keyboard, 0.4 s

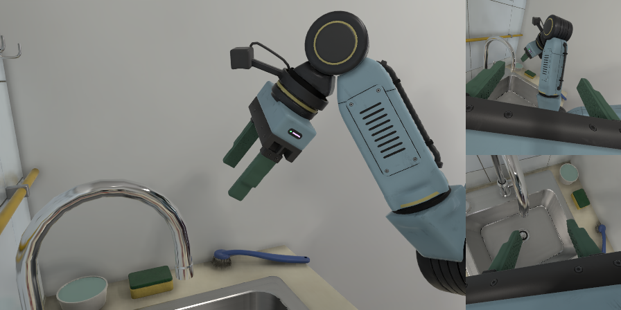R -2 134 490, -61 77 21, -9 -33 94, 69. L 261 11 262, -69 7 72, 72 -10 69, 110. Camera 480, -1 22 98, 100 5 0

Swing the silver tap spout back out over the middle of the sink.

esc
